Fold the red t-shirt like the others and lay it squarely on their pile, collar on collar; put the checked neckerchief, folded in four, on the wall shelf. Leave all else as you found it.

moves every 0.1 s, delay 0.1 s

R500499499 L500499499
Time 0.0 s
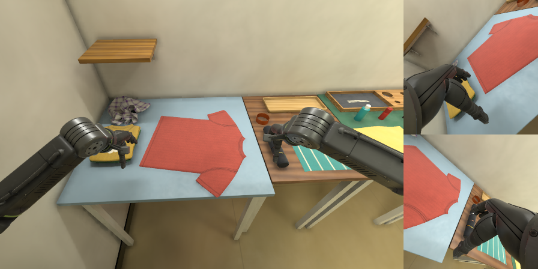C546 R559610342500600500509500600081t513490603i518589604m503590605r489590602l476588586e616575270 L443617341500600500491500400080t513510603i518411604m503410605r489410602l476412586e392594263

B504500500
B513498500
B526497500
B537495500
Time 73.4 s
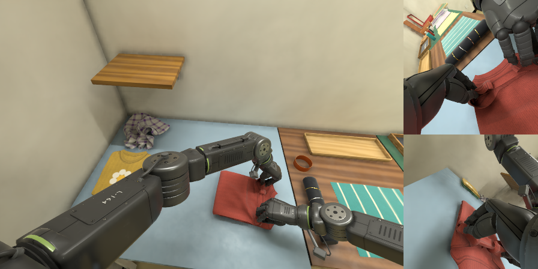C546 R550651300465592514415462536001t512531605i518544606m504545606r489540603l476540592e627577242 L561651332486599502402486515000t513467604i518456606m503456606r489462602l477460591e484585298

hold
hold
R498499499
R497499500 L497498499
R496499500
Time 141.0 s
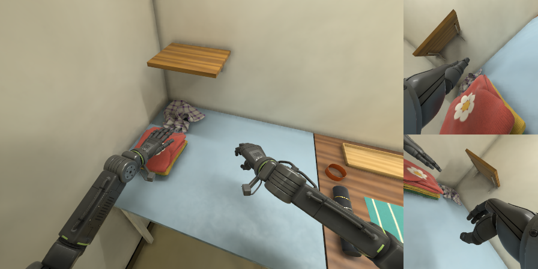C546 R536623339488591541473458586030t513518605i518561606m503561606r490561602l477563591e607604255 L466635359520588544462548421025t547413563i523379581m503372586r485379582l467397571e420621253

L525460510496502501500e516496533
L527465511497502501500
L526470511497502501500t499499500
L525476510497502501500
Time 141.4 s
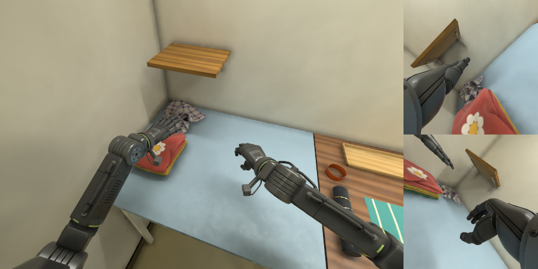C546 R536623339488591541473458586030t513518605i518561606m503561606r490561602l477563591e607604255 L474623363520590540460544420025t548413563i523379581m503372586r485379582l467397571e425620262

L517483507
hold
L504496500
hold
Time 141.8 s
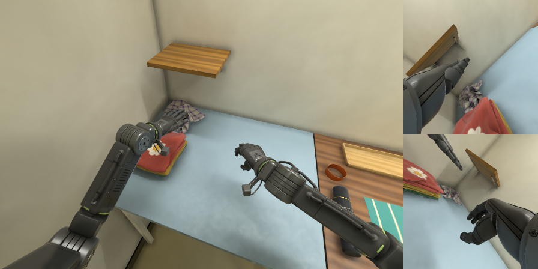C546 R536623338488591541473458586030t513518605i518561606m503561606r490561602l477563591e607604254 L479618365519591537458542419024t546412562i523379581m503372586r485379582l467397571e429619270

hold
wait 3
L498500500
hold
hold
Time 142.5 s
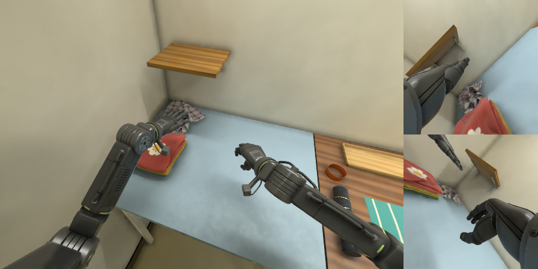C546 R536623338488591541473458586030t513518605i518561606m503561606r490561602l477563591e607604254 L479618365520591537458542419024t546412562i523379581m503372586r485379582l467397571e429619270

hold
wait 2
Lt506504502i500503503
Lt519523514i499511511m501508507r501514512l500504504
Lt515548530i498520517m501522515r503553518l503528516
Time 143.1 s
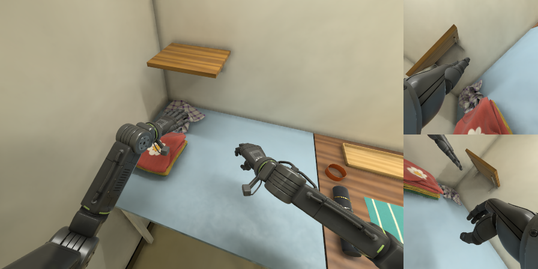C546 R536623338488591541473458586030t513518605i518561606m503561606r490561602l477563591e607604254 L479618365520591537458542419025t549414563i523381583m503372586r485379582l467397571e429618270

Lt491570539i498526519m502530517r506581495l511560506
Lt452579530i498519512m501528512r506572466l514564480
Lt455556515i499514507m501519506r506537456l510543465
Lt466532501m500510502r503509474l506514472
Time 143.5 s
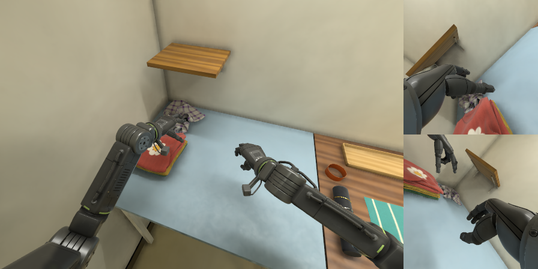C546 R536623338488591541473458586030t513518605i518561606m503561606r490561602l477563591e607604254 L479618365520591537458542419072t537490606i520407603m505404604r491463574l477463571e429619270

Lr500501490l504501488
Lt493505498r500500497
B505501492
B515503476
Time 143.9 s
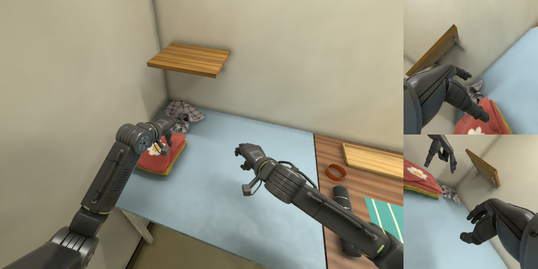C546 R536623338488591541473458586030t513518605i518561606m503561606r490561602l477563591e607604255 L479618365520591537458542419080t514510603i520414605m505410605r492466556l482468551e429619270

B526506458
B534507446
B538507441
B536507444
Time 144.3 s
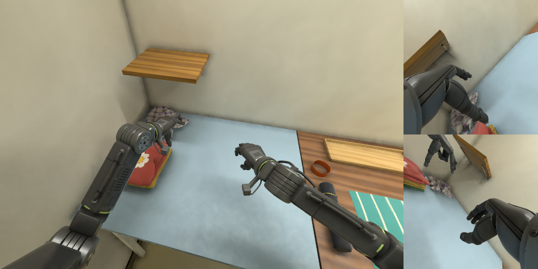C546 R536623339488591541473458586030t513518605i518561606m503561606r490561602l477563591e606604255 L479618366520591537459542419080t512511603i520414605m505410605r492466556l482468551e428618267

B529506454
B518504471
hold
hold
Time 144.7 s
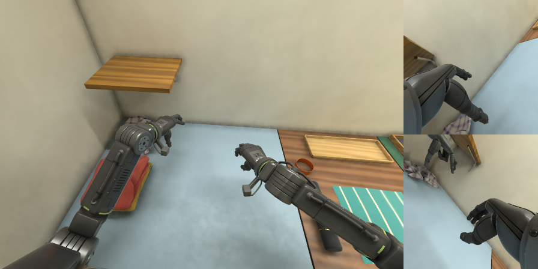C546 R535623337488591540473458586030t513518605i518561606m503561606r490561602l477563591e607604253 L479619364520591537458542419080t512511603i520413605m505410605r492466556l482468551e428618267

R499498497500500500500
hold
hold
hold
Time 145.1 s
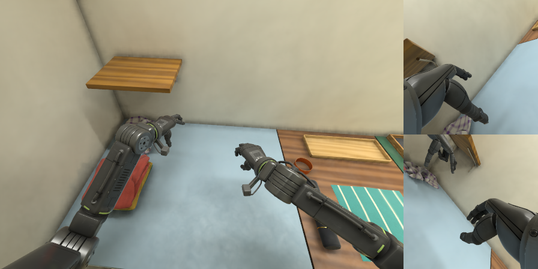C546 R536623339488591540473458586030t513518605i518561606m503561606r490561602l477563591e607604255 L479618365520591537458542419080t512511603i520413605m505410605r492466556l482468551e429619270

hold
hold
hold
hold
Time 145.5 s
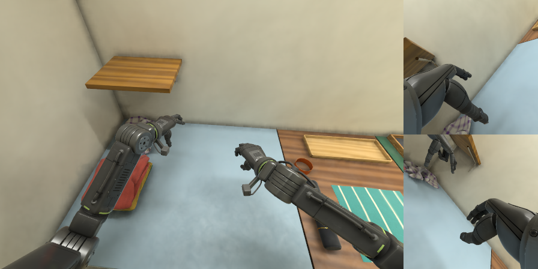C546 R536623338488591540473458586030t513518605i518561606m503561606r490561602l477563591e607604255 L479618365520591537458542419080t512511603i520413605m505410605r492466556l482468551e429619270

hold
R500500499 L500500499
R500505499e500505501 L500504499e500505501
R500513499e500514501 L500513499e500513501
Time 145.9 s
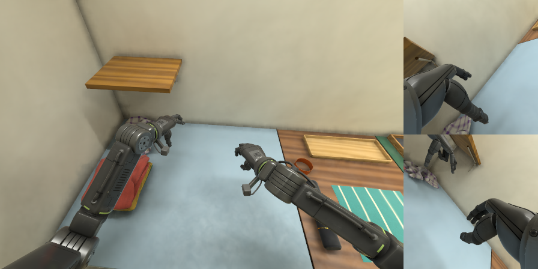C546 R536623338488591540473458586030t513518605i518561606m503561606r490561602l477563591e607604254 L479618365520591537458542419080t512511603i520413605m505410605r492466556l482468551e429618270

R500522499e499522501 L500522499e500522501
R500525499e499527501 L500526499e501527501
R500524499e500526501 L499524499e501525501
R499516499e500518501 L499516499e501518501
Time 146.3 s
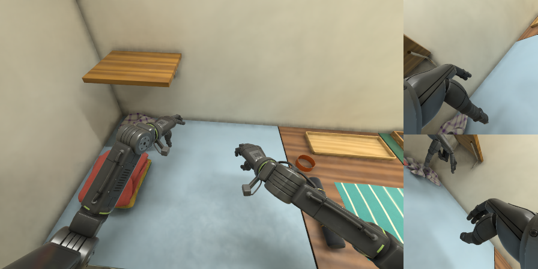C546 R536623338488591540473458586030t513518605i518561606m503561606r490561602l477563591e607603254 L479619365520591537458542419080t512511603i520413605m505410605r492466556l482468551e429617270

Le500509501
hold
hold
R500500499
L500500499
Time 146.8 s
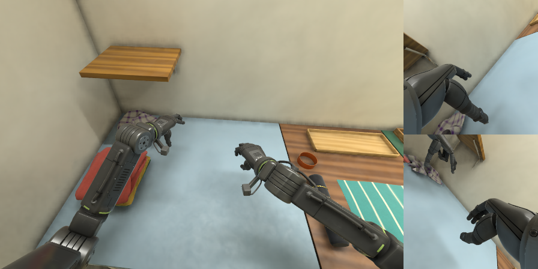C546 R535623338488591540473458586030t513518605i518561606m503561606r490561602l477563591e607604255 L479618365520591537458542419080t512511603i520413605m505410605r492466556l482468551e429618270

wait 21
L495500501499503501500t500496501i500501500m500501500
L490500503499505502500t500488502i500507501m500507500
L485500505498508504500t500483501i500511500m500512500
L482500506497510505500m500512500
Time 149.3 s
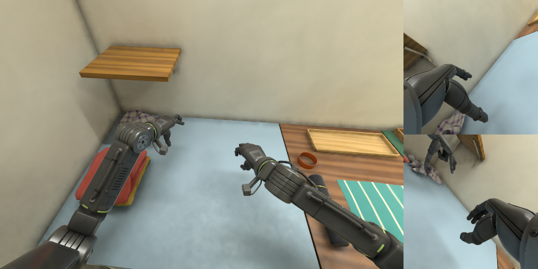C546 R535623338488591540473458586030t513518605i518561606m503561606r490561602l477563591e607604255 L478618366520591536456541420080t512507604i520416606m505412605r492466556l482468551e427618271

L479501508496511506500t500489500m500512500
L477502508496512506500t500489500i500506499m500512500
L476503509496514506500i500511500m500512500
L475504508496515506500t500493500i500512500m500512500
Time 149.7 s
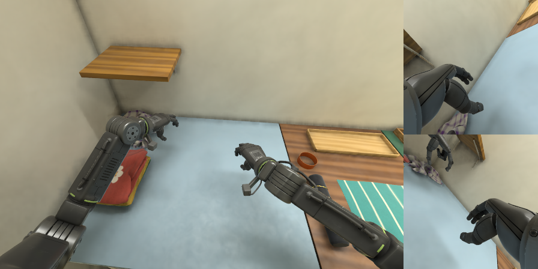C546 R536623338488591540473458586030t513518605i518561606m503561606r490561602l477563591e607604255 L472619368518594531445535424051t512490605i520425605m505427605r492466556l482468551e421612275

L474505508495515507500t500496500i500510500m500505500
L473505508495515507500t500497500i500505500m500505500
L472506508495516507500t500496499m500502499l500500499
L473507508496516507500t501484496i499507498m500509497r500500498l500500498
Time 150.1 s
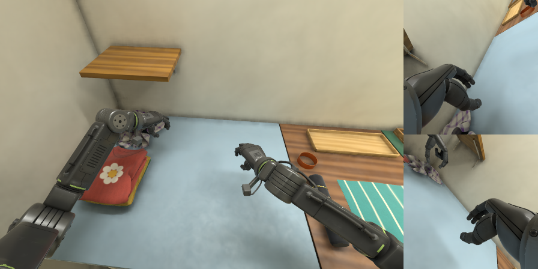C546 R536623338488591540473458586030t513518605i518561606m503561606r490561602l477563591e607604255 L464621371515596523431527433033t512483605i520438605m505437605r492466556l482468551e416606279

L473508507497516507500t500498500i500502500m500502500r500500499l500500499
L474509506498516508500t500503501i500499500m500499501
L475511505499516507500i501497501r500500501l500500501e497483515
L476513504500516507500e496481514
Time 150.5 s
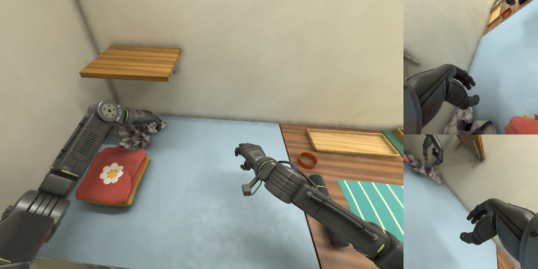C546 R536623338488591540473458586030t513518605i518561606m503561606r490561602l477563591e607604254 L455624373511598517418519446023t513477604i519441605m505442605r492466555l482468549e414600284

L477514504500515507500e495479514
L478514503500514507500e496480514
L480514503500513506500e500483514
L482513502500512506500e502485513
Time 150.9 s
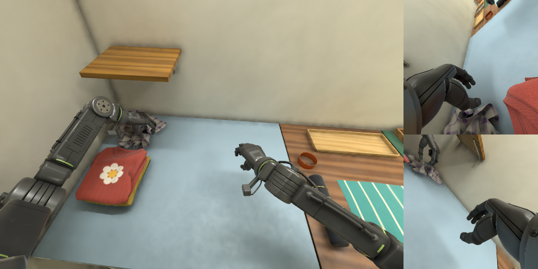C546 R536623338488591540473458586030t513518605i518561606m503561606r490561602l477563591e607604254 L447629375506599514409512461029t512482605i520440605m505440605r492466555l482468550e412594289

L484512502500511505500e503486512
L487510501500509505500e504488511
L491507500500506503500
hold
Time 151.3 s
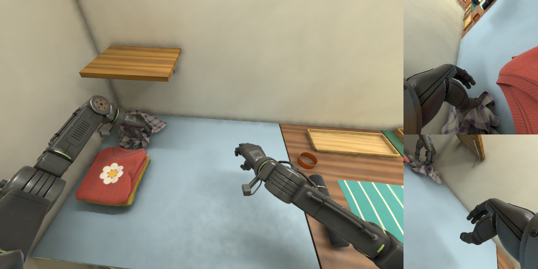C546 R536623338488591540473458586030t513518605i518561606m503561606r490561602l477563591e607604254 L442633375503599514404506473029t512482605i520440605m505440605r492466556l482468550e413590292

hold
hold
L500499499
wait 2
L501501499500501501500
L502503499
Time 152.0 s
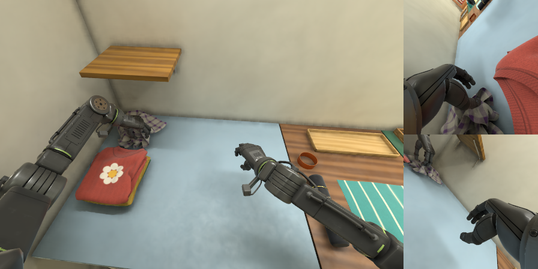C546 R536623338488591540473458586030t513518605i518561606m503561606r490561602l477563591e607604254 L440634376502599514403505475029t512482605i520440605m505440605r492466556l482468550e413589293

L502506498499502501500e503495507
L502508498498503500500e505494507
L502511499497503500500
L502513499497503500500
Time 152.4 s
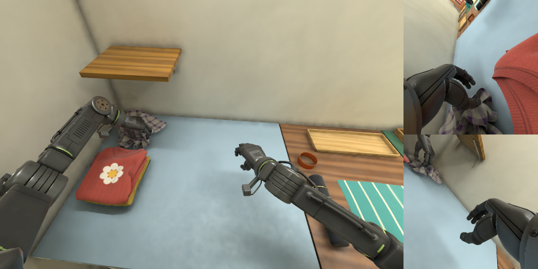C546 R536623338488591540473458586030t513518605i518561606m503561606r490561602l477563591e607604254 L441636376501599513403504477029t512482605i520440605m505440605r492466556l482468550e414588294

L502515499498503501500
L501517499498503501500
L500518499499503501500
L500519500
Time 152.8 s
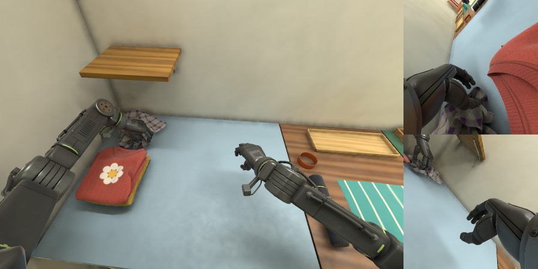C546 R536623338488591540473458586030t513518605i518561606m503561606r490561602l477563591e607604254 L441641376501600510402503480029t512482605i520440605m505440605r492466556l482468550e417587296

L499518500
L500516500
L500511500
hold
